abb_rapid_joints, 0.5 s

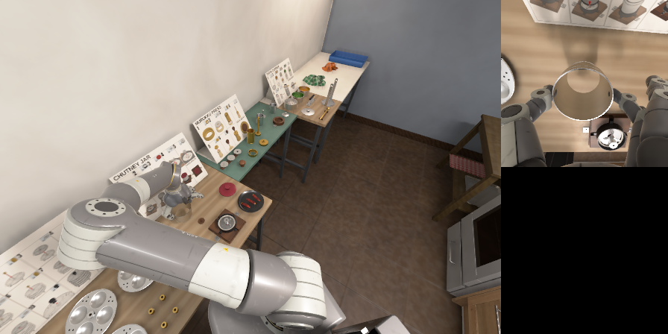R joints -59 67 -55 101 -88 -57 -135, 615 194 127, 12 5 -99, 47 -88 1, 90, tips 0 -60 176, 30 107 170, 0 53 178, -30 107 170. Torso joints 926. Base. Camera 11 123 974, 61 -30 -74, -44 -90 0
MoveAbsJ [-58.9,66.5,-54.6,100.8,-88.3,-56.8,-135.4], vmax, fine, tool0;
g_MoveTo 89.5;
Set_thumb [0.0,-60.1,175.6];
Set_index [30.3,106.9,170.4];
Set_middle [0.0,52.7,178.1];
Set_ring [-30.3,106.7,170.4];
Set_torso [926.0];
Set_base [0.0,0.0,0.0];

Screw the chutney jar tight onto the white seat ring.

MoveAbsJ [-66.2,56.3,-57.5,127.0,-72.7,-47.6,-160.7], vmax, fine, tool0;
g_MoveTo 75.1;
Set_thumb [0.0,-43.5,174.8];
Set_index [30.3,99.3,174.8];
Set_middle [0.0,28.4,174.9];
Set_ring [-30.3,95.2,175.8];
Set_torso [927.7];
Set_base [0.2,0.0,0.0];
